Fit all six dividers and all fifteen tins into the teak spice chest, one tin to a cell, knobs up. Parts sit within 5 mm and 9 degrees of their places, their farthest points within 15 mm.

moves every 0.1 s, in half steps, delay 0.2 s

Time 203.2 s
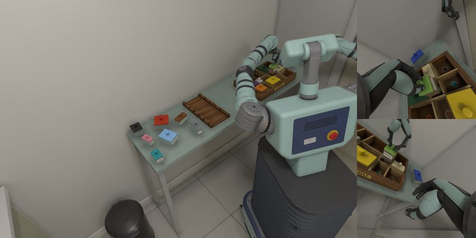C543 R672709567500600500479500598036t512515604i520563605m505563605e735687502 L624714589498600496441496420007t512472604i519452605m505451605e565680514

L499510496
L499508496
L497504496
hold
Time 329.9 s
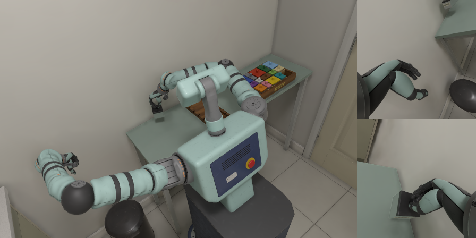C543 R449714514498600500406498533006t513531603i520548605m505551604e546669520 L360709411501600500522500402035t513485604i520437605m505436605e414649338

R598488555500520498500
R598488555500520498500
R596490557500520500500
R596488557500520500500
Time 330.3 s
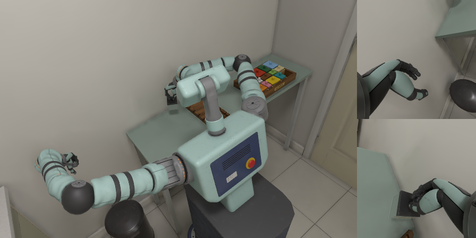C543 R470712527498600501412498547006t513531603i520548605m505551604e566667522 L360709411501600500522500402035t513485604i520437605m505436605e414649338

R596488557500520500500
R596488555500520500500
R596490555500518500500
R596488555500518500500
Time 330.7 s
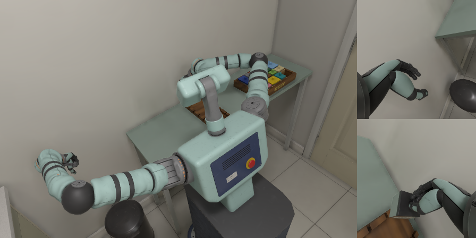C543 R491710539497600502420497560006t513531603i520548605m505551604e586665518 L360709411501600500522500402035t513485604i520437605m505436605e414649338

R594488554500520498500
R594488554500520498500
R594488554500520500500
R594488554502520500500
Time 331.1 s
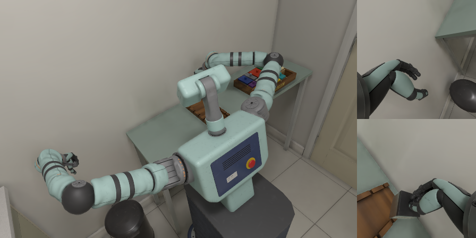C543 R512708552498600502430497571006t513531603i520548605m505551604e600664511 L360709411500600500522500402035t513485604i520437605m505436605e414649338

R594488554502518500500t500510496
R594488554500518500500
R594488554500520498500
R594488554502520498500
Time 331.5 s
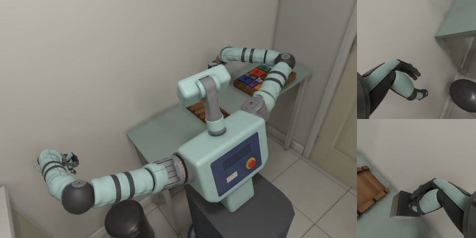C543 R532706565497600502441496580006t513531603i520548605m505551604e610662504 L360709411500600500522500402035t513485604i520437605m505436605e414649338

R594486554502520500500
R592488554502520500500
R592488554502520500500
R594488552502520500500
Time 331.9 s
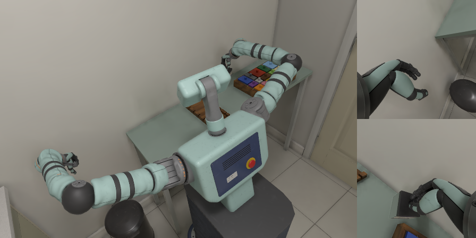C543 R553704578497600503454496589006t513531603i520548605m505551604e614661500 L360709411500600500522500402035t513485604i520437605m505436605e414649338

R594488554502520498500
R590488554500518498500
R581490547500516500500
R570494539502514500500
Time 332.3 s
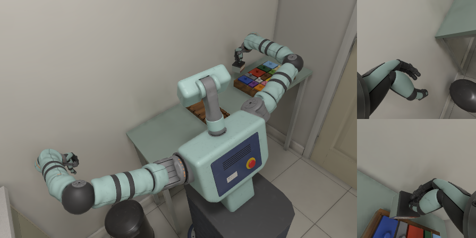C543 R574702590498600504467496594006t513531603i520548605m505551604e614662500 L360709411500600500522500402035t513485604i520437605m505436605e414649338

R543504524502510498500
R519510508
R506506501
hold
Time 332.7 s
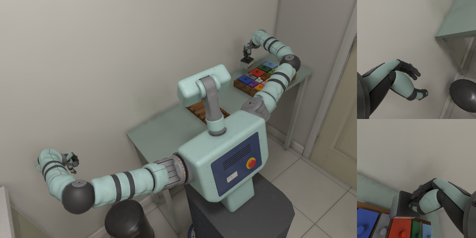C543 R584703597498600504474495597006t513531603i520548605m505551604e612663502 L360709411500600500522500402035t513485604i520437605m505436605e414649338

hold
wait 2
R498496498
R496496498
hold
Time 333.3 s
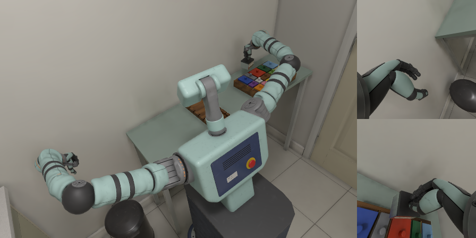C543 R584703597499600504474495597006t513531603i520548605m505551604e612663502 L360709411500600500522500402035t513485604i520437605m505436605e414649338

hold
R501496496
hold
B499497495
B496487481
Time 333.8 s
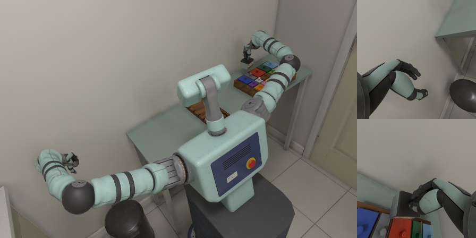C543 R584703596499600505474495596006t513531603i520548605m505551604e612663502 L360709411500600500522500402035t513485604i520437605m505436605e414649338

B491474464
B488465451
B487463447
B488467453
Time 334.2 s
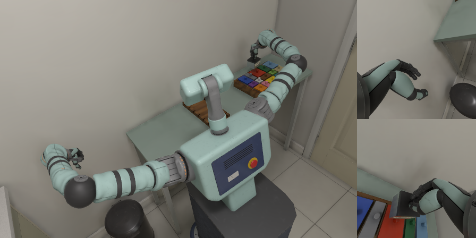C543 R606702594500600505482495598006t513531603i520548605m505551604e633663496 L369710426501600500514500401035t513485604i520437605m505436605e420649353

B492477467
B497490485
hold
Rt499510496m501494497
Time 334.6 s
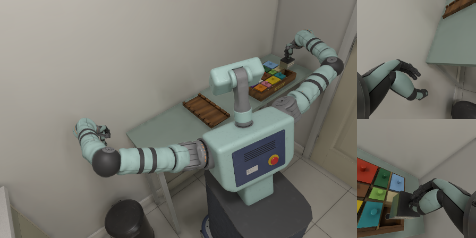C543 R647704587498600505494495600006t513531603i520548605m505551604e654663488 L391708450499600500501500400035t513485604i520437605m505436605e427649368

hold
hold
hold
hold
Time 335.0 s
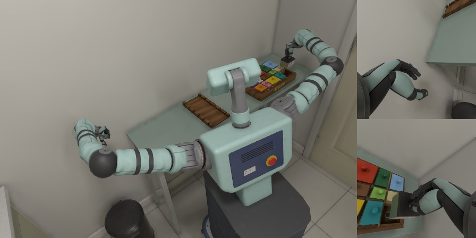C543 R643703586500600505494495600006t512531603i520548604m506551604e653663488 L387710449501600500501500400035t513485604i520437605m505436605e427649367

hold
hold
hold
R499500496498496502500t501511497
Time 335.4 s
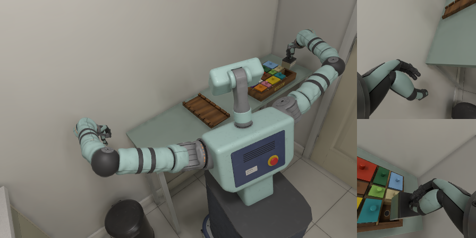C543 R645703587499600505494495600006t512531603i520548604m506552604e654663488 L388709449500600500501500400035t513485604i520437605m505436605e427649367

R499506494496492503500
R499522496496492501500
R499534496498494500500
R498530498
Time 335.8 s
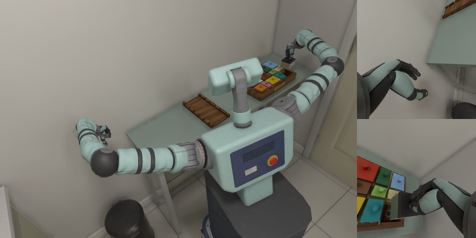C543 R644705586498600503490497600006t512531604i520548604m506552604e653664489 L388709449500600500502500400035t513485604i520437605m505436605e427649367

R500518498t502511496
R501508496
hold
hold
